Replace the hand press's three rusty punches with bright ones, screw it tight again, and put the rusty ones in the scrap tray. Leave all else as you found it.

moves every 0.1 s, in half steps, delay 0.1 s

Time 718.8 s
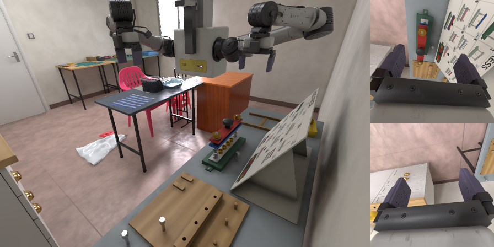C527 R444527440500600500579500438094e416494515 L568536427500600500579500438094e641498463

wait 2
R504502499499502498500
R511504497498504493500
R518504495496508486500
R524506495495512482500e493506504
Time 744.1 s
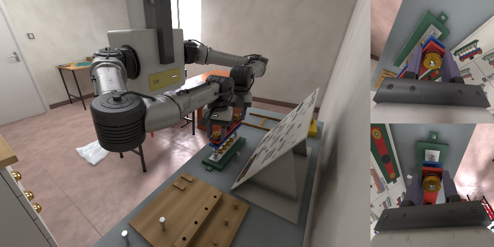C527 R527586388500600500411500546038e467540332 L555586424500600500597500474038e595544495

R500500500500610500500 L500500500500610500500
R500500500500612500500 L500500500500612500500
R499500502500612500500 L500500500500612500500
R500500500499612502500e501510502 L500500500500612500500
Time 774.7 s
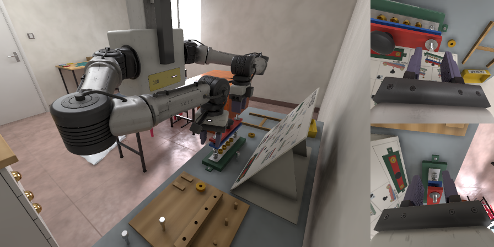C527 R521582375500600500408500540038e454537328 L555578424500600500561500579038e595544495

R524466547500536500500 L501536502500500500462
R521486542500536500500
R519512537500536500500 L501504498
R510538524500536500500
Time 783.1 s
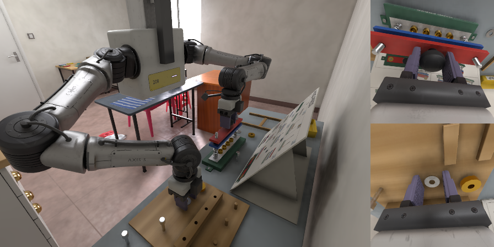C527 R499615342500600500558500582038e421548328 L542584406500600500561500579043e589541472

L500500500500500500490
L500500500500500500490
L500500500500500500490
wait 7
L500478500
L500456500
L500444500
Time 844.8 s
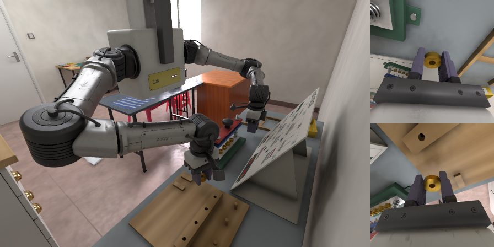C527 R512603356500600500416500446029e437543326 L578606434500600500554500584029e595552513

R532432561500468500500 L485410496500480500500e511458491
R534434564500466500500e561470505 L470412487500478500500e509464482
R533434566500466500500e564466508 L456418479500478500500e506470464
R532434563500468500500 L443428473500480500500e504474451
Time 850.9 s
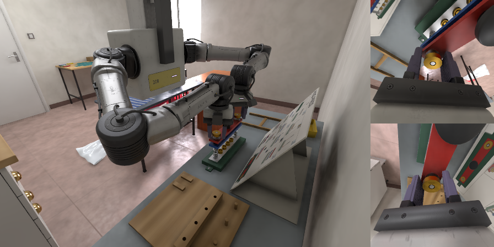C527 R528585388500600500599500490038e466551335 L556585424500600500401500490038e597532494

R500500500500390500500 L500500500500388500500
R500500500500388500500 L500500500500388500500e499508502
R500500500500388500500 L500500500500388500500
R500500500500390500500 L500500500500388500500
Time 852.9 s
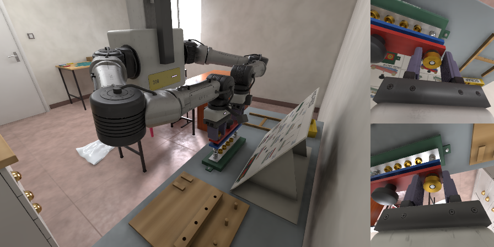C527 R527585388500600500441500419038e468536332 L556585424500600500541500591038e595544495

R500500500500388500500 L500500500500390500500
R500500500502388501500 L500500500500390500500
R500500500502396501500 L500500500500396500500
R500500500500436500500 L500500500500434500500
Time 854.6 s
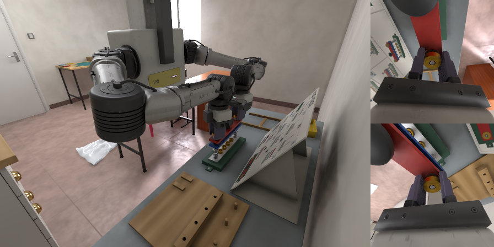C527 R528585388500600500526500403029e468534332 L556585424500600500455500589029e594548495

R500500500500612500500 L501500498500612500500e505478497
R500500500500612500500 L500500500500612500500
R500500500500612500500e498506499 L500500500500610500500
R500500500500612500500 L500500500500612500500
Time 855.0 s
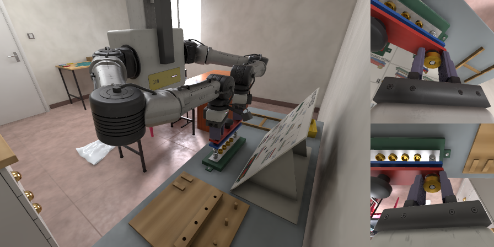C527 R528585387500600500446500416029e467536332 L556585424500600500535500593029e595544495

R500500500500612500500 L500500500500612500500
R502500501500612500500 L500500500500612500500
R502500501499612502500 L500500500500612500500
R502500501500612500500 L502500501500612500500e502482499
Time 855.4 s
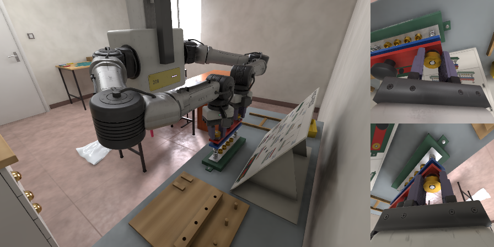C527 R527585387500600500401500484029e467538332 L555585424500600500593500536029e596542495

R502500501500612500500 L502500501500612500500
R502500501499610502500e500506500 L502500501500610500500
R502500501499610502500 L502500501500612500500
R502500501500612500500 L502500501500612500500
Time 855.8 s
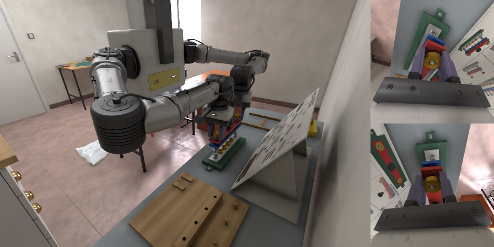C527 R527585387500600500422500563029e467541332 L555585424500600500589500455029e596538495

R502500501500612500500 L502500501500610500500
R502500501500612500500 L504500501500612500500
R502500501500612500500e501510502 L504500501500612500500e500484500
R502500501500612500500 L504500499500612500500
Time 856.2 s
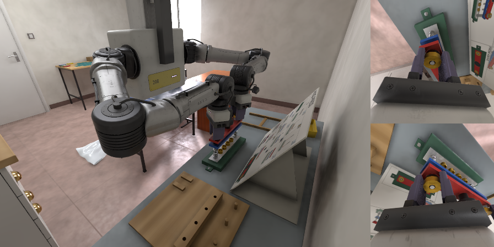C527 R527585388500600500495500600029e467544333 L555585424500600500526500403029e596537495

R502500501500612500500 L504500499500612500500
R502500501500612500500 L504500499500612500500
R502500501500612500500 L504500499500610500500
R502500501500610500500e501510502 L502500499500610500500e498486499
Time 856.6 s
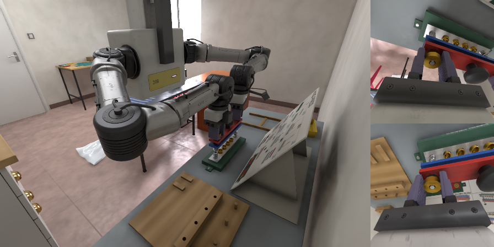C527 R527586388500600500571500571029e467547334 L555585424500600500445500416029e597534494

R502500501500612500500 L502500499500612500500
R502500501500612500500 L502500499500612500500
R502500501500604500510 L502500499500604500510
R502500501500564500509 L502500499500564500509
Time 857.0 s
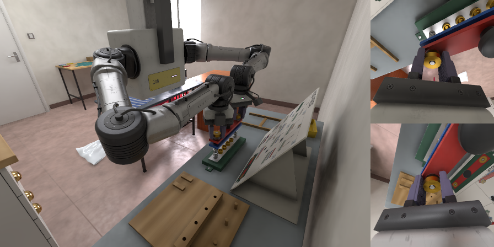C527 R527586388500600500600500495029e466550334 L555585424500600500401500484029e597532494

R500498500500524500500 L502500499500524500500
hold
hold
R500500500
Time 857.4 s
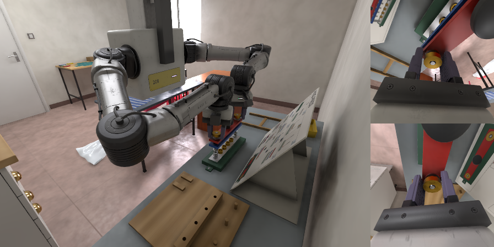C527 R527585388500600500594500466037e466552335 L556585424500600500401500514038e597532494

hold
hold
R501500498500452500500 L500500500500454500500
R501500498500406500500 L500500500500406500500e500500500
R500500500500390500500 L500500500500388500500
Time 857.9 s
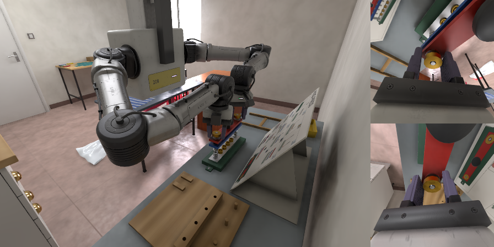C527 R528585388500600500598500480038e466551335 L556586424500600500400500500038e597532494

R500500500500390500500e502476494 L501500498500390500500
R500500500500388500500 L500500500500388500500
R500500500500388500500 L498500499500388500500
R500500500499388502500 L500502500500388500500
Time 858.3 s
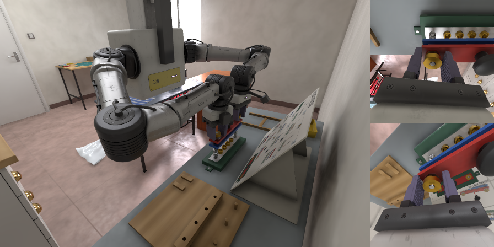C527 R528585388500600500581500558038e467547334 L556585424500600500433500426038e597533494

R500500500500388500500 L500500500500388500500
R500500500500388500500 L500500500500388500500
R500500500500390500500 L500500500502390501500e500504500
R500500500500390500500 L500500500502390501500
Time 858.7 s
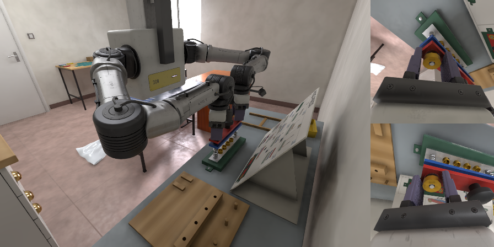C527 R528585387500600500511500599038e467544333 L556586424500600500510500401038e596536495

R500500500500388500500e504480499 L500500500500388500500
R500500500499388502500 L500500500500388500500
R500500500500390500500 L500500500500390500500
R500500500502390501500 L500500500500388500500
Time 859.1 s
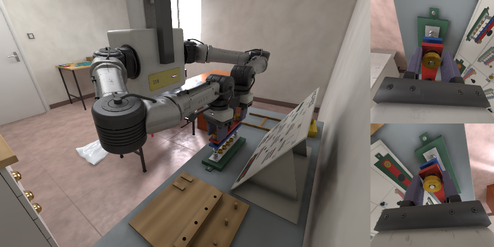C527 R528586388500600500433500574038e467541333 L556586424500600500581500441038e596538495

R500500500500388500500 L500500500500388500500
R500500500500388500500 L500500500500390500500e498508499
R500500500500388500500 L500500500500390500500
R500498500500390500500 L500500500500388500500
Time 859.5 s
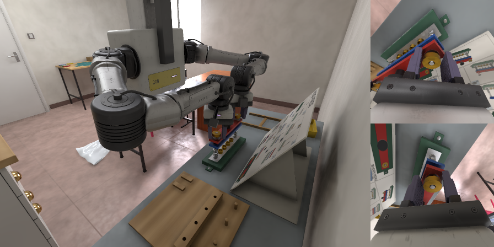C527 R528586388500600500400500500038e467539332 L556586424500600500598500520038e596541495

R500498500500390500500e502482499 L500500500500388500500
R500500500500388500500 L500500500500388500500
R500500500500388500500 L500500500500390500500
R500500500500388500500 L500500500500390500500e498510499
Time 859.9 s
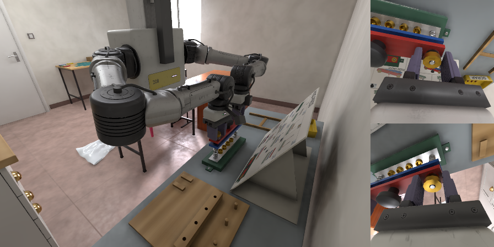C527 R528585388500600500433500426038e468536332 L556585424500600500550500587038e595544495

R500500500500388500500 L500500500500388500500
R500500500502390501500 L500500500500388500500
R500500500502398501500 L500500500500396500500
R500500500500436500500 L498502499500436500500
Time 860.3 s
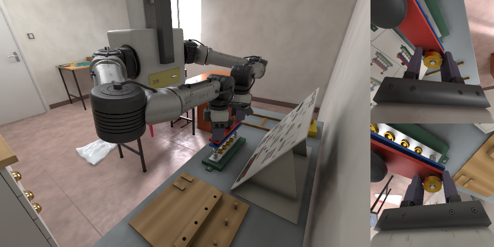C527 R528585388500600500510500401038e468534332 L556585424500600500469500595038e595547495

R500500500500476500500 L498500499500478500500
L500500500
R500500500500500500462 L500500500500500500462
hold
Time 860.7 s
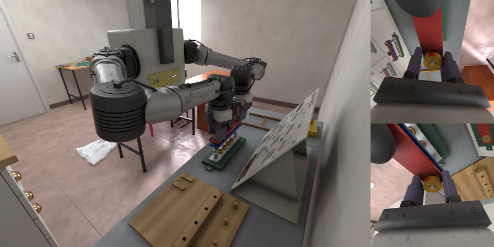C527 R528585388500600500539500408038e468534332 L556586424500600500443500582038e594549495

R500500500 L500500500
hold
hold
hold
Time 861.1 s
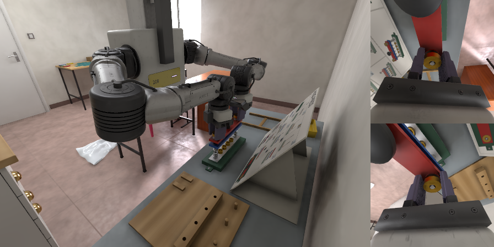C527 R528585388500600500539500408030e468534332 L555586424500600500443500582029e594549495

hold
hold
R500500500500548500500e500496500 L501500498500546500500e504484499
R500500500500594500500 L501500498500594500500
R500500500500610500500 L501500498500612500500
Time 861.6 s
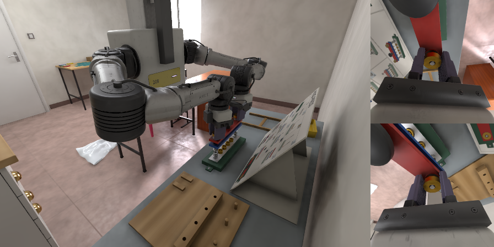C527 R528585388500600500525500403029e468533332 L555586424500600500455500589029e594548495

R500500500500610500500 L501500498500612500500
R500500500500612500500 L501500498500612500500
R500500500500612500500 L501500498500612500500
R500500500500612500500e501506502 L500500500500612500500
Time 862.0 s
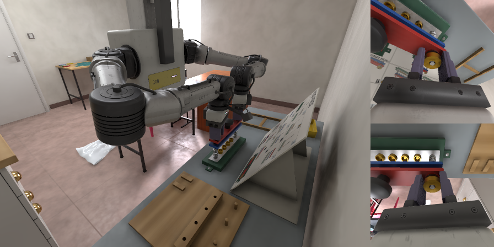C527 R528586387500600500446500416029e468536332 L556586424500600500535500594029e595545495

R500500500500612500500 L502500501500612500500
R500500500500612500500 L502500501500614500500e502482499
R502500501499610502500 L502500501500612500500
R502500501499610502500 L502500501500610500500
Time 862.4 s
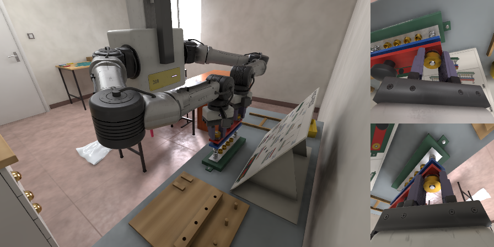C527 R527586387501600500401501484029e467538332 L555586424500600500593500536029e596542495

R502500501500612500500 L502500501500612500500
R502500501500612500500 L502500501500612500500e502482499
R502500501499612502500 L502500501500612500500
R502500501499612502500e500506500 L502500501500612500500
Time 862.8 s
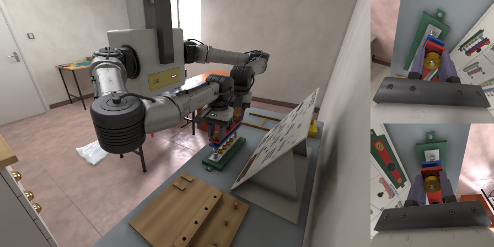C527 R527586387500600500422500563029e467541332 L555586424500600500589500455029e596539495

R502500501500612500500 L502500501500612500500
R502500501500612500500 L502500501500610500500
R502500501500612500500 L502500499500612500500
R502500501500612500500 L502500499500612500500
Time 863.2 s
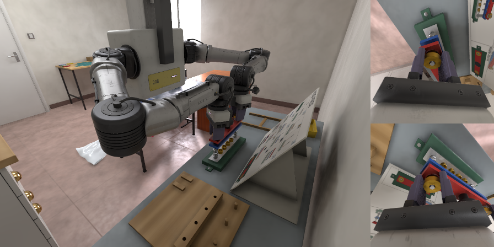C527 R527586388500600500495500600029e467543333 L555586424500600500526500403029e596536495

R502500501500612500500 L502500499500610500500e501482496
R502500501500610500500 L502500499500610500500
R502500501500612500500e499508502 L502500499500612500500
R502500499500612500500 L502500499500612500500
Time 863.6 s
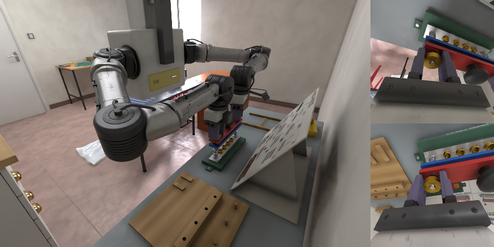C527 R527586388500600500571500571029e466547334 L555586424500600500446500416029e597533494

R502500499500612500500 L502500499500612500500
R502500499500612500500 L502500499500612500500
R502500499500604500510 L502500499500604500510
R501500498500564500509 L502500499500564500509
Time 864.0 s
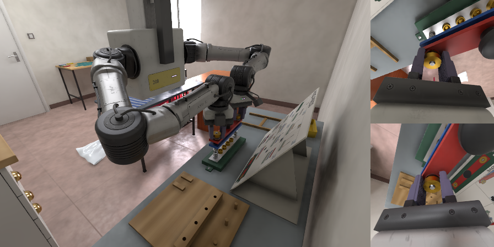C527 R527586388500600500600500495029e466550334 L555586424500600500401500484029e597532494

R501500498500522500500 L502500499500524500500
hold
R502500501500500500500
hold
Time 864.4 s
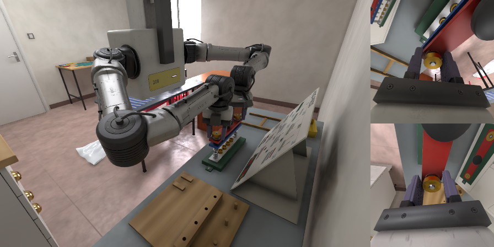C527 R528586387500600500594500467038e466552335 L556586424500600500401500514038e597532494

hold
hold
R500500500500454500500 L500500500500452500500
R500500500500408500500e502480494 L500500500500406500500e500502500
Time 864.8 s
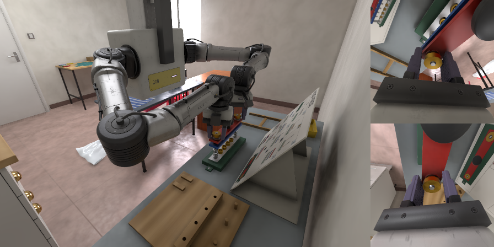C527 R528586388500600500594500467038e466552335 L556586424500600500401500513038e597532494

R498500499500390500500 L500500500500390500500
R499498498500388500500 L500500500500390500500
R500500500499388502500 L500500500500390500500
R500500500500388500500 L500500500500388500500
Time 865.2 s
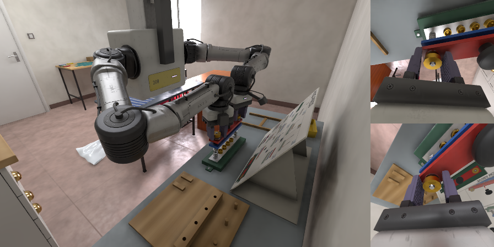C527 R527586387500600500591500540038e466548334 L556586424500600500419500442038e597533494

R500500500502388501500 L500500500500388500500
R500500500500388500500e501480496 L500500500500388500500e498506499
R500500500500388500500 L500500500500388500500
R500500500500390500500 L500500500500388500500
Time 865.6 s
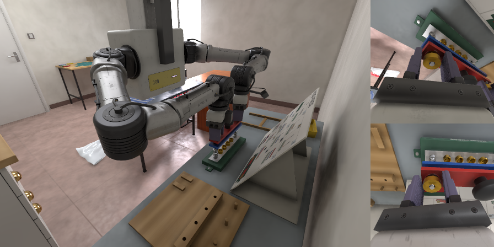C527 R528586388500600500531500595038e467545333 L556586424500600500489500401038e597535495

R500500500500390500500 L500500500502388501500
R500500500500388500500 L498500499502390501500
R500500500500388500500 L500500500500388500500e499508502
R500500500500388500500 L500500500500388500500
